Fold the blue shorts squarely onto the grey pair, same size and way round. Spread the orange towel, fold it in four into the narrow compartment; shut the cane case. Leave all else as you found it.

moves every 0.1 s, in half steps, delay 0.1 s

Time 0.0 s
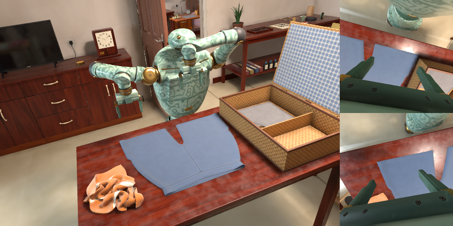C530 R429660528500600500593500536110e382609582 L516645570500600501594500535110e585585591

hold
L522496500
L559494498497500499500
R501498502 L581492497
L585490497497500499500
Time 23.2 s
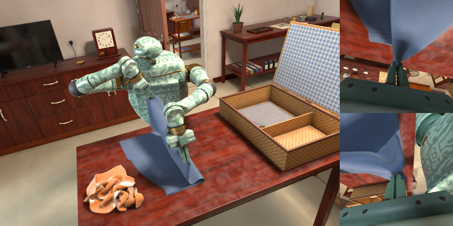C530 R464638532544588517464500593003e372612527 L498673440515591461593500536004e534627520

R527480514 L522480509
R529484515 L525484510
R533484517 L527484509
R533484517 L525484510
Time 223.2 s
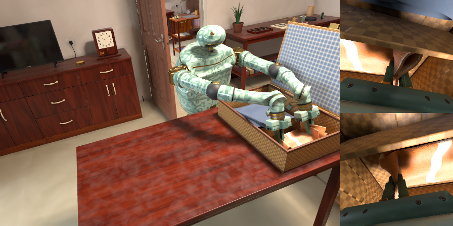C530 R614694479507594466593506536010e544635527 L658694496520592466593493536013e646642588

R498498501498500501515 L504498503503498501507
R496494502 L504494503503498501500
R494492501500498500505e494488496 L506490504505500502504
R490490498e489486492 L507488505
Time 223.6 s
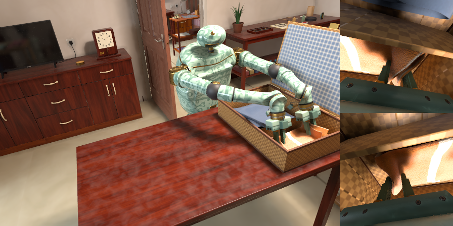C530 R614693479506594465593507535025e544635527 L659693496519593468593493536028e644642587

R488486497500500500503 L507486505503500501500
R488484497 L514484506
R488482497500500500503 L514480506502500499504
R486480498 L512480507
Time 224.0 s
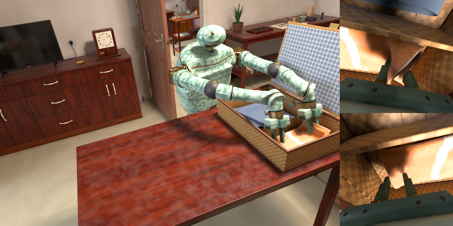C530 R612691478507594465593507536033e541632525 L662691497518594470593493536032e643640586

R488478497 L512480506
R490476498 L510476506
R493472499501500502506 L507470505498500501506
R495464504 L503462505
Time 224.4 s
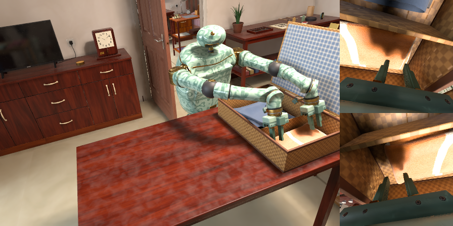C530 R609686477507594465593507536036e538629523 L664686498519594471593493536036e644638587

R497456508500500500504 L496456506500500500504e506472504
R497450512 L488450508
R499444516502502499504 L482444509501500502504
R500442522508502498500 L476440509500498504500
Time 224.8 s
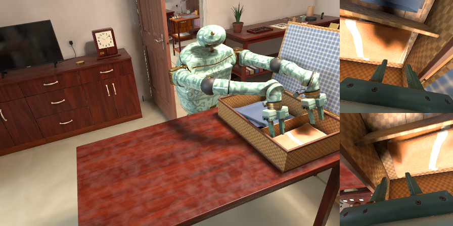C530 R608677478506594465593507536046e537625523 L664677499519594470593493536046e646633588

R500438529514500498500 L469438510502498508500
R495438536519500498500 L464438513503500512500
R491444537520500499500 L465446515503500512500
R493466523513500500500 L478468510
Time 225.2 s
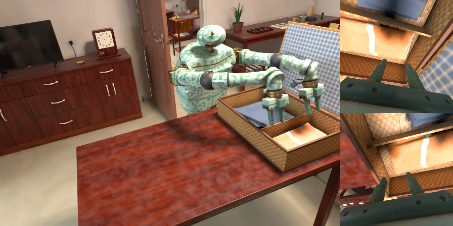C530 R608664484508596475593502536050e536618524 L658664502513595471593498536050e647626589

R497490508
L498500501
hold
hold
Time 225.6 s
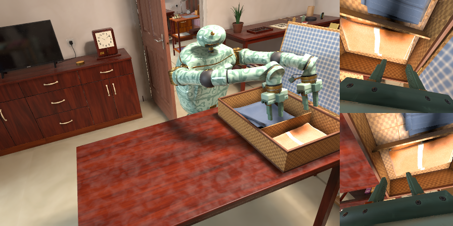C530 R608660487508598480593500536050e536616525 L655660503511595472593500536050e646624589

B494500498
B482499494
B470497489
L493490508500500500500 B460496486
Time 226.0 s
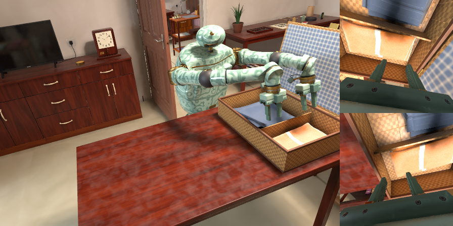C530 R605661488507598481594500535050e533616528 L652661504510596473593500535050e644624591

B451494484
B444494480
L498500501 B440495477
B438495477
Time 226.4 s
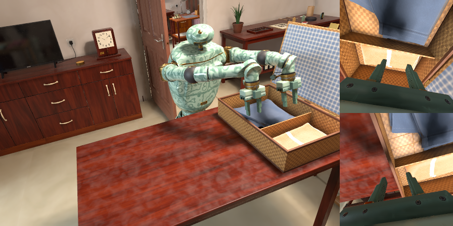C530 R583660503506598480595500530050e515616545 L632660516509596472595500531050e628624602

B437495477
B441496478
B447496480
B456496484
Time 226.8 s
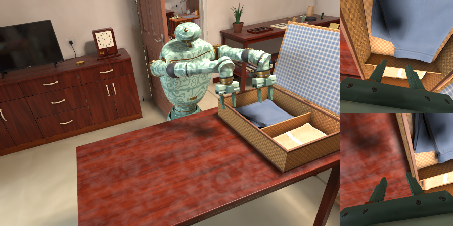C530 R557660522505598479597500524050e492616569 L606660532507596472597500524050e609624618

B466497488
B477498492
B488499496
hold
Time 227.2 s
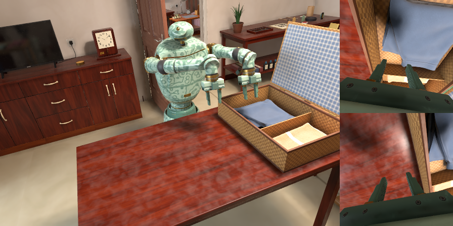C530 R544660534504598479598500520050e480616583 L593660542506596471598500520050e599624628

hold
hold
hold
hold
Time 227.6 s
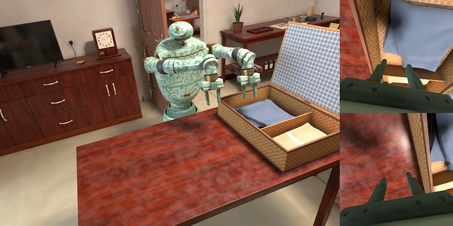C530 R543660534504598479598500520050e479616584 L593660542506596472598500520050e599624628

hold
R479498503500498500500 L509488524492498497500
R461494506 L520476550483496493500
R454492506501496497500 L524472564480494492500
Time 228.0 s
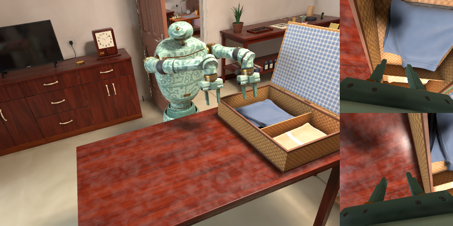C530 R541660534504598479598500520050e477616583 L593659544507595469598500521050e603624631

R456494506 L521472563481494493497
R453496505502498499500 L521474561481494493500
R456496506502496499500 L522472560481496493500
R456496506 L523470562481496493500
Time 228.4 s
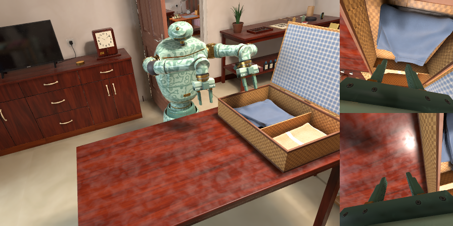C530 R532659535506598479597499522050e464615580 L598653557514588455597497525047e622624645

R456494506502496499500 L523470562481494493500
R453494505 L523472562481494493500
R453496505500496500500 L522470560483494493500
R458496505 L526468559482496495500
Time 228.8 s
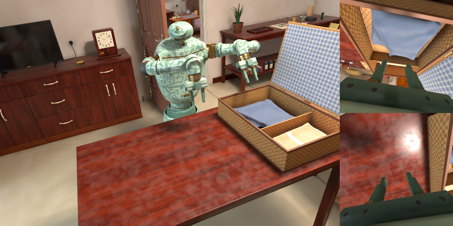C530 R522658536508598480597498525050e453615579 L604647571521580443596496529047e632624660

R460496504 L530464559481496498500
R461498503501498502500 L535464559481498498500
R461498503 L534464557481498498500
R461498503 L532464558484496499500
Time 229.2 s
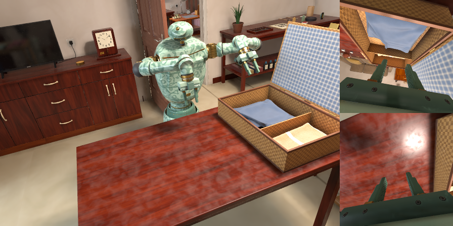C530 R513657536508598480596498527050e444615580 L611640583524570433595498532047e639625675

R460498504500498500500 L532462558483496497497
R461498506 L531464556481498498500
R462498505501498502500 L534464557481498498500
R461498503501498502500 L535464559481498498500
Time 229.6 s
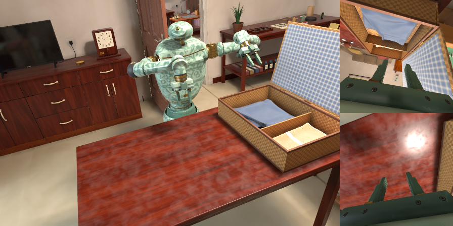C530 R504657537508598480596498528050e436616581 L618632595527559424594501534044e643627692

R460498504 L532464558482498500500
R460496504500498500500 L532462558482498500500
R461496503 L532462558481498498500
R461498503501498502500 L532464558481498498500
